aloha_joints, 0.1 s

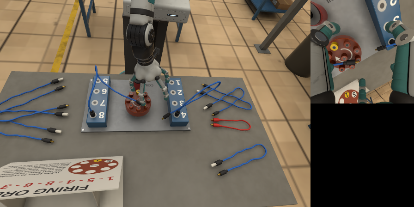R joints 1 28 117 25 34 -35, 543 52 962, 7 23 -97, 97 22 12, 141, tips 0 -77 147, 75 -25 147, 47 64 147, -47 65 147, -76 -25 147. Torso joints 755. Base. Camera 988 10 1537, -54 9 -84, -2 99 12
[0.016, 0.490, 2.038, 0.434, 0.592, -0.616, 0.89, 0.000, -0.077, 0.147, 0.075, -0.025, 0.147, 0.047, 0.064, 0.147, -0.047, 0.065, 0.147, -0.076, -0.025, 0.147, 0.755, 0.000, 0.000, 0.000]

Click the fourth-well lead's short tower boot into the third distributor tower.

[-0.020, 0.418, 2.144, 0.444, 0.457, -0.755, 0.80, 0.000, -0.072, 0.147, 0.065, -0.022, 0.147, 0.041, 0.056, 0.147, -0.041, 0.056, 0.147, -0.066, -0.022, 0.147, 0.755, 0.000, 0.000, 0.000]
